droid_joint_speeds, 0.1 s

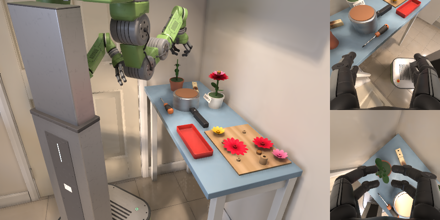R joints -7 18 72 29 45 -122 132, 668 -113 235, 33 8 -94, 15 -99 -3, 25, tips 18 -21 130, 18 21 131, -18 21 130, -18 -20 131. L joints 2 -25 44 107 158 162 134, 365 38 150, -1 -69 -73, -100 0 2, 126, tips 18 74 147, 18 -74 147, -18 -74 147, -18 74 147. Torso joints 735. Base. Camera -639 -763 644, 76 44 -48, 51 -86 2

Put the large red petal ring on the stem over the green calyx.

[0.34, -0.37, 0.33, 0.21, 0.15, -0.32, 0.46, 0.79, 0.000, 0.000, 0.000, 0.000, 0.000, 0.000, 0.000, 0.000, 0.000, 0.000, 0.000, 0.000, 0.01, -0.01, 0.04, -0.02, -0.03, 0.04, -0.03, 0.00, 0.000, 0.000, 0.000, 0.000, 0.000, 0.000, 0.000, 0.000, 0.000, 0.000, 0.000, 0.000, -0.008, 0.000, 0.000, 0.00]
